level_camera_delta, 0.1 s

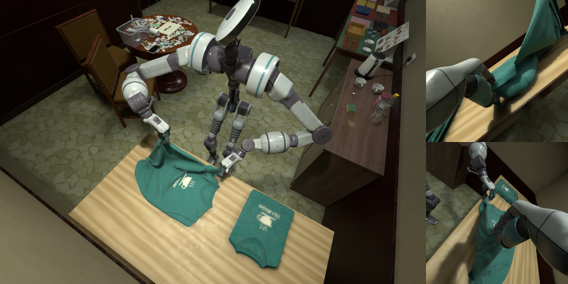R -252 957 672, -6 99 -8, 86 1 -51, 0, tips 15 58 150, 30 71 156, 5 76 157. L 104 1171 549, -34 88 -34, 62 48 62, 0, tips 17 -55 150, 29 -67 154, 4 -67 154. Base. Camera 2012, 4 83 56, 100 -5 0

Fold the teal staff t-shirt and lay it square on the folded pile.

R505505502500500500500t510528486i499471486m501479490 L505500500496507506500t509469484i500524488m502513494 B500500500
